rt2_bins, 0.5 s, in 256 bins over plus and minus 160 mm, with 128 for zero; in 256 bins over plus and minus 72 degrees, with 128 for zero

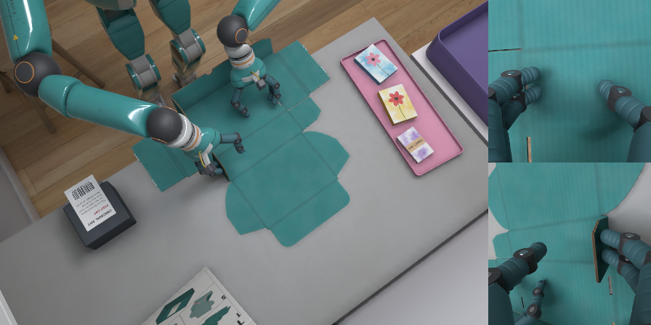R 641 -90 903, 30 43 -85, -5 -88 -47, 58, tips 0 -33 145, 12 40 146, -12 43 146. L 548 67 843, 48 4 -88, -6 -100 -7, 61, tips 0 39 145, 12 -39 147, -12 -38 147. Base. Camera 933 -256 1948, -24 17 -96, 56 83 1

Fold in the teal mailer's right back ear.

0 124 169 99 114 122 134 176 128 127 130 128 124 129 128 123 129 128 128 128 128 128 128 111 128 129 128 128 128 128 128 127 128 128 128 128
